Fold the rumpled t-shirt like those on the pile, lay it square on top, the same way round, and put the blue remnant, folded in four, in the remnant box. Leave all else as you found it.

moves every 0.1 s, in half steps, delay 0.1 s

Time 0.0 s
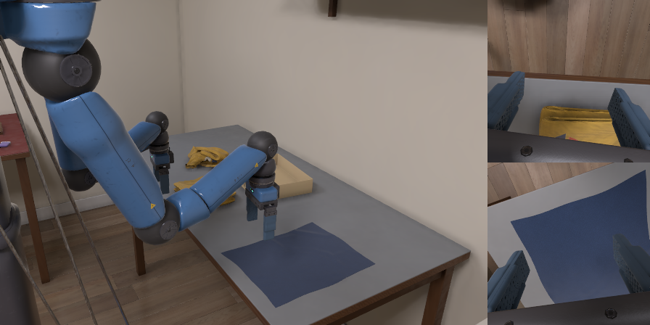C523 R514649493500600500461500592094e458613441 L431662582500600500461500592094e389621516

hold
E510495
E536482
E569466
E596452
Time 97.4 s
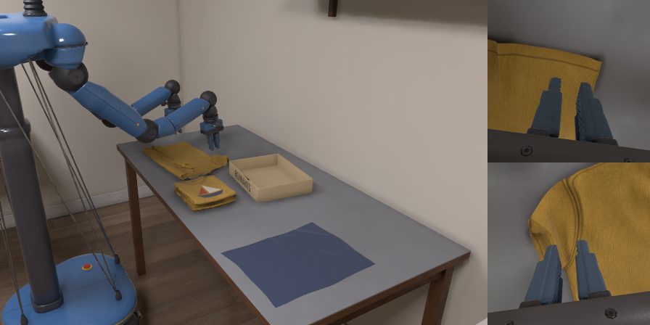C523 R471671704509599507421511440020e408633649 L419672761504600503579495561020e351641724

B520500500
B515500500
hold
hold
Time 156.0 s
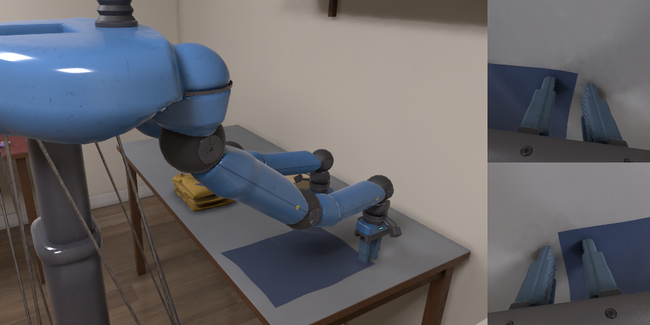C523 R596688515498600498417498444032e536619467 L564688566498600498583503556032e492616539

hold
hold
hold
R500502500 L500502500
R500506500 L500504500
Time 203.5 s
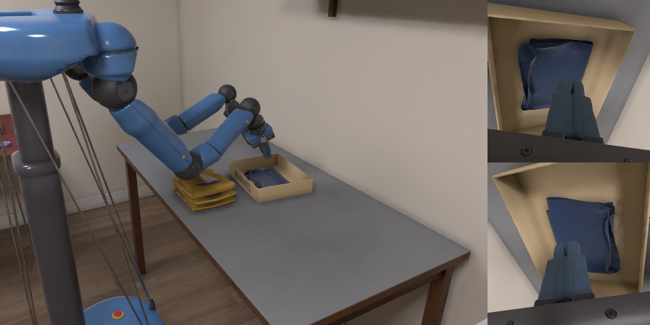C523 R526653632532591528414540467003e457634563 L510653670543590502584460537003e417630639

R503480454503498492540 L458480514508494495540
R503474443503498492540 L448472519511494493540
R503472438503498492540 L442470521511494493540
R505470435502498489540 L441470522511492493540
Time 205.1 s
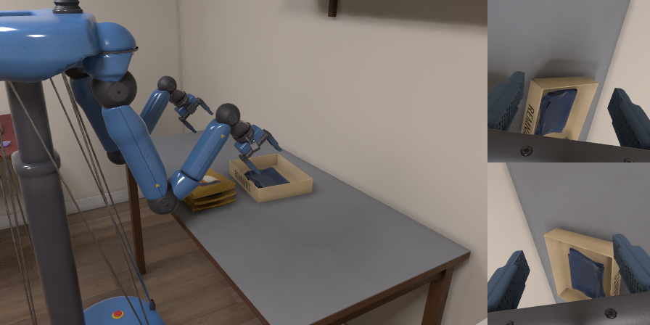C523 R523634574558575533434566464094e439650532 L455635685555575536565434537094e379650630

R498498492
hold
L502500501
hold
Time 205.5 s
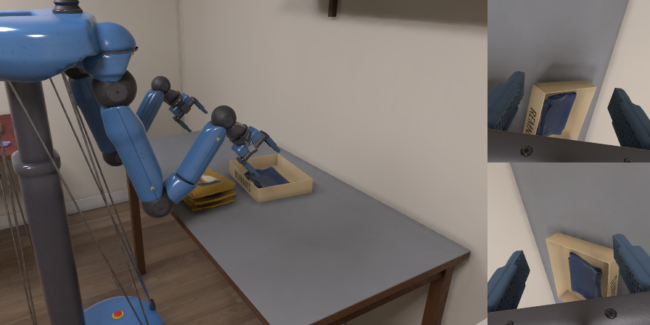C523 R522634572559574532435567464094e439650532 L453634686556574537564433538094e379650629

hold
R498498499 L498498499
R498498499
hold
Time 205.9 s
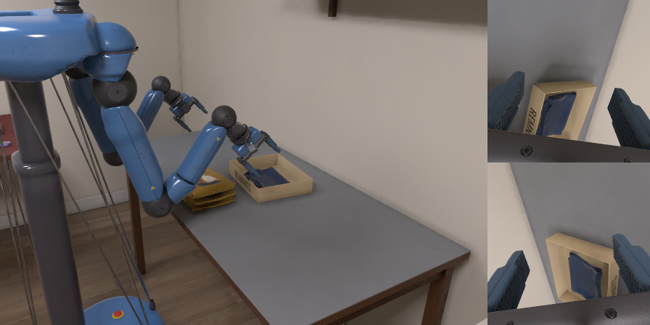C523 R522634572559574532435567464094e439650532 L453634686556574537564433538094e379650630

hold
hold
hold
hold
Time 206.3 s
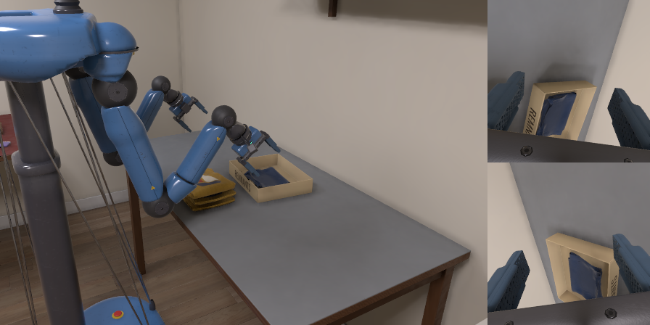C523 R522634572559574532435567464094e439650532 L453634686556574537564433538094e379650630

hold
hold
hold
hold
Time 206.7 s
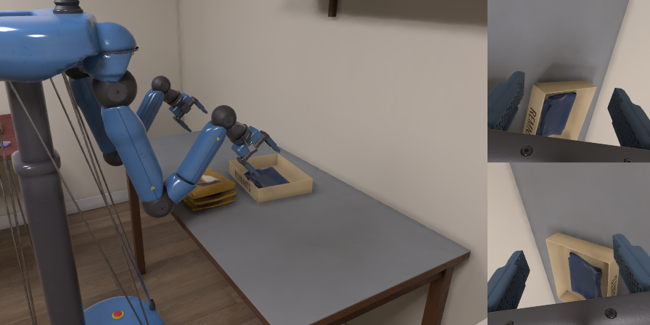C523 R522634572559574532435567464094e439650532 L453634686556574537564433538094e379650630

hold
hold
hold
hold
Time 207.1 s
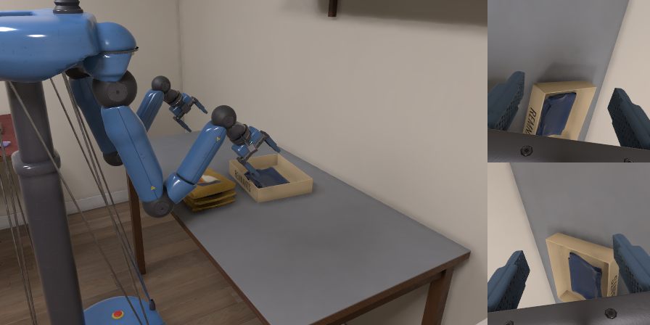C523 R522634572559574532435567464094e439650532 L453634686556574537564433538094e379650630

done
